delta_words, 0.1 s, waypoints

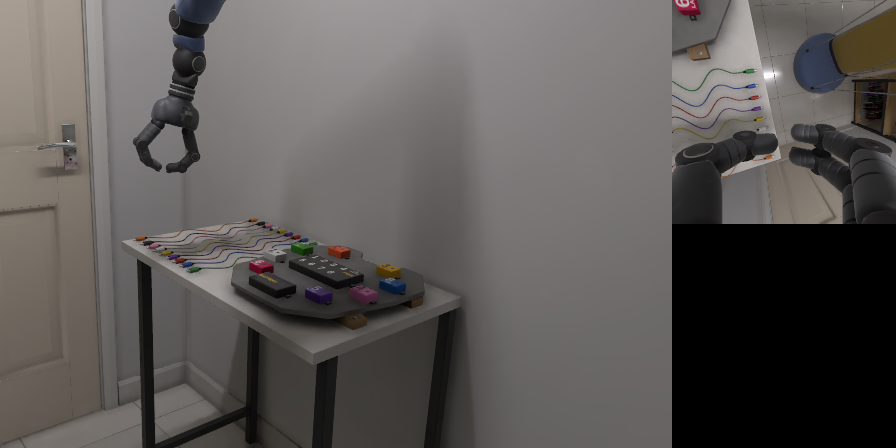R -399 282 1409, -22 97 -11, -84 -25 -48, 13, tips 0 -19 159, 15 17 160, -15 17 160. Base. Camera 1335, 2 27 96, 100 -6 0

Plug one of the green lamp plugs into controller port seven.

R right 42 down 48 near 25 tipaway 8 ccw 35 tipleft 10 open 1t500500500i500501500m500501500 B500500500
